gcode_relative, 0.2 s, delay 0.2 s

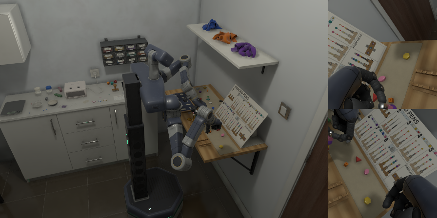R 320 -291 1066, 0 0 -100, 87 49 0, 13, tips 17 27 106, 18 66 108, 6 43 74, -10 40 66, -21 39 59. L 345 -66 1017, 0 0 -100, -76 65 0, 0, tips 16 -35 106, 22 -57 109, 7 -44 73, -10 -41 65, -22 -40 59. Base. Camera -297 -1358 2062, 23 79 -57, 96 -28 0

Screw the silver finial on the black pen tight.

T2 G91 G1 X0.0 Y0.0 Z0.0 A0.0 B0.0 C0.0 S0.0
T2 M100 (thumb) -3.2 4.1 1.9
T2 M100 (index) 2.4 -3.0 2.6
